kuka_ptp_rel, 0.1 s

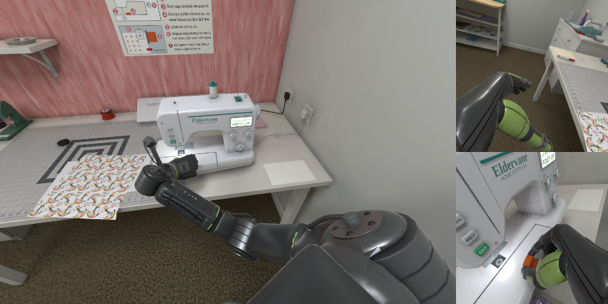R joints 31 -2 -30 90 -46 -104 130, 581 -189 120, 75 -15 -64, -21 -98 -1, 9, tips 16 30 124, 16 63 125, 7 45 63, -11 43 56, -22 42 51. L joints 7 13 8 129 -14 -82 88, 493 364 164, 77 -14 -62, -19 -98 -1, 96, tips 15 12 123, 21 -106 124, 4 -106 125, -13 -107 122, -28 -104 102. Torso joints 370. Base. Head -35 42. Camera 90 -47 596, 61 -43 -66, -58 -82 0

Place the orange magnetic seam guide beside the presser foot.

R: PTP_REL {A1 0.39, A2 -0.02, A3 0.93, A4 -0.88, A5 0.99, A6 0.65, A7 -0.04}
R: GRIP(0.0)
